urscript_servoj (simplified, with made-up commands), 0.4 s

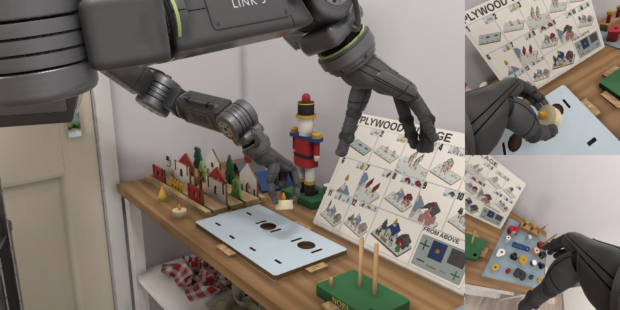R joints 66 84 -61 111 72 -63 29, 500 -401 1117, 0 0 -100, 100 0 0, 81, tips 13 -10 103, 18 89 104, 3 90 105, -11 90 102, -24 88 86. L joints 46 31 -73 100 24 -67 92, 515 40 886, -4 -36 -93, -96 -25 14, 31, tips 14 -16 104, 19 -59 105, 5 -60 105, -8 -36 47, -18 -36 43. Torso joints 815. Base. Camera 203 -954 1280, 19 94 -27, 98 -21 -4
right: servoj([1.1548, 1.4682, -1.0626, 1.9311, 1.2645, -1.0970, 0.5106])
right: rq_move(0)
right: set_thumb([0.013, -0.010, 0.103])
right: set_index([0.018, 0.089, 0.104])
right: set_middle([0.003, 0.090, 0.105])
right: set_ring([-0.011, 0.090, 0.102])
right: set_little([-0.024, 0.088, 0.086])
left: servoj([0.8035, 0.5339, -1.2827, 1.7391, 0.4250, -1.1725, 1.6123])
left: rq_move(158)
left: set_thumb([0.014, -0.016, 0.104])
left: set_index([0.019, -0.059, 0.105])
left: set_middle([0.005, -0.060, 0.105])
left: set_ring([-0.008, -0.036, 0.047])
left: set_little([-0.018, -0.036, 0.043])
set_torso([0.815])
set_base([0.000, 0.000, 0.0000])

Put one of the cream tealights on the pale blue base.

right: servoj([1.1546, 1.4693, -1.0626, 1.9327, 1.2648, -1.0965, 0.5114])
left: servoj([0.8531, 0.2698, -1.4001, 1.3508, 0.2704, -1.2869, 1.5868])
left: rq_move(205)
left: set_thumb([0.015, -0.031, 0.101])
left: set_index([0.018, -0.052, 0.104])
left: set_middle([0.006, -0.052, 0.103])
left: set_ring([-0.009, -0.035, 0.047])
set_base([0.000, 0.000, -0.0003])
